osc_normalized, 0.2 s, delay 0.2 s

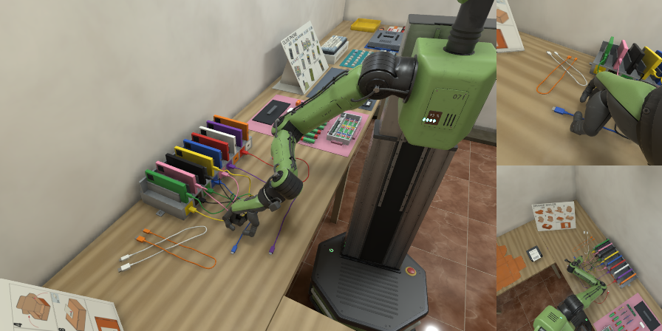R 403 -469 30, 36 -9 -93, -8 -99 6, 13, tips 17 27 106, 17 67 108, 7 44 74, -10 40 66. Base. Camera 966 -215 789, -73 -28 -63, -34 94 -2

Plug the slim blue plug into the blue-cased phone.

[0.070, 0.000, -0.048, 0.033, -0.013, 0.014, 0.73, 0.000, 0.000, 0.000, 0.000, 0.000, 0.000, 0.000, 0.000, 0.000, 0.000, 0.000, 0.000, 0.000, 0.000, 0.000]
